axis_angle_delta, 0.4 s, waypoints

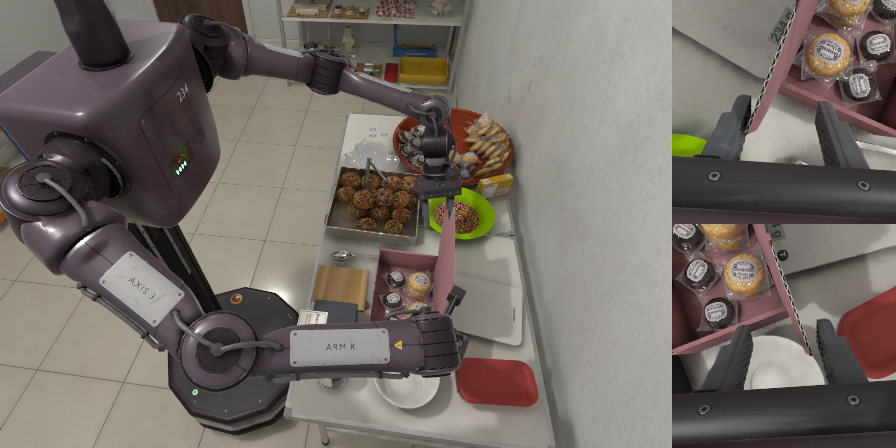R 642 -96 188, 13 51 -85, 97 -25 0, 50. L 626 224 171, 20 -49 -85, -93 -36 0, 50. Base. Camera 539 -483 971, -17 62 -77, 97 23 -3

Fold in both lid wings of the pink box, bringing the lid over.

right position: 0.1 0.0 0.0; gripper: 4.8
left position: 0.0 -0.1 0.0; rotation: -0.31 0.87 -0.37 0.2; gripper: 4.9
base: 0.0 0.0 0.0
